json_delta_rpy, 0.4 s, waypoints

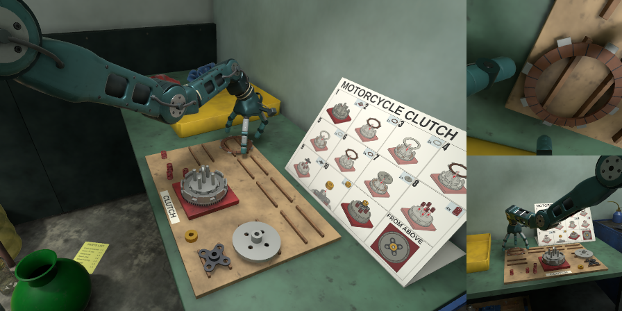R 681 -74 46, 0 0 -100, -77 63 0, 122, tips 0 -38 151, 74 42 152, -74 43 153. Base. Camera -96 -453 546, 73 40 -56, 49 -87 1

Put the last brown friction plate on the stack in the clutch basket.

{"arm": {"position": {"x": 0.7, "y": 0.0, "z": -18.5}, "rotation": {"roll": 0.0, "pitch": -0.1, "yaw": 0.0}, "thumb": {"thumb_x": 0.0, "thumb_y": -0.4, "thumb_z": 0.2}, "index": {"index_x": 0.1, "index_y": 0.0, "index_z": -0.1}, "middle": {"middle_x": 0.0, "middle_y": -0.1, "middle_z": 0.1}}}
